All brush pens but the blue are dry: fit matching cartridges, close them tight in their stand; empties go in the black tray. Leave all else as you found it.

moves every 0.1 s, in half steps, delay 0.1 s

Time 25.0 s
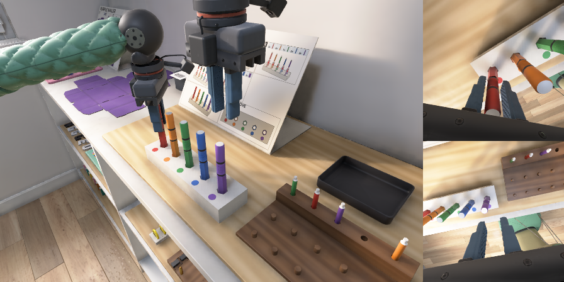C534 R500547341500600500565500424024e595502259 L462579388500600500461500408026e338548386

Re499508506 L500496496502612500500e506504503
L500496498500610502500
L500496498500610500500
L502498496500610500500e506508503
L500498496500608500500
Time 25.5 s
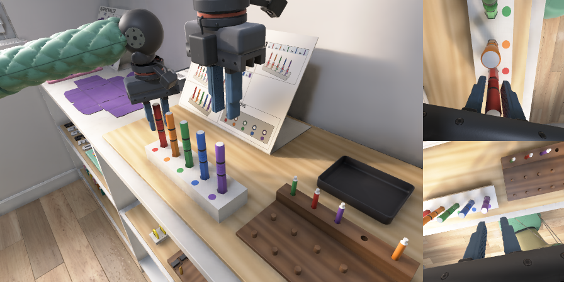C534 R500547341500600500565500424024e595502258 L462579388500600500403500477026e339549387

L500496498500610500500e508504503
L500496498502608500500
L500496496502610500500
L500498496500610500500e504506502
L502496498500610500500
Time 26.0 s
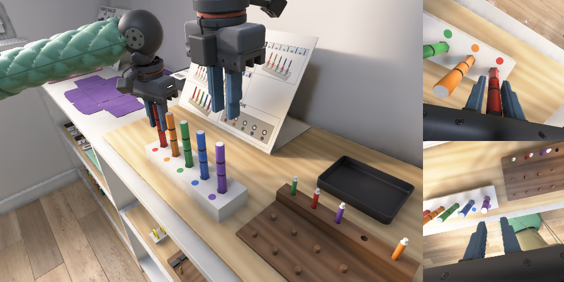C534 R500547341500600500565500424024e595502258 L462579388500600500432500573026e339550387

L502496498500602500500
L500496498500564500500
L500496498
hold
L502498496500500500487
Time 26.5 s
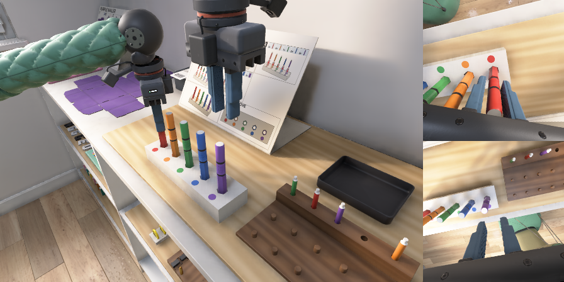C534 R500547341500600500565500424024e595502258 L462579388500600500475500597026e339551387

hold
hold
L500496496
hold
L500496496500500500494
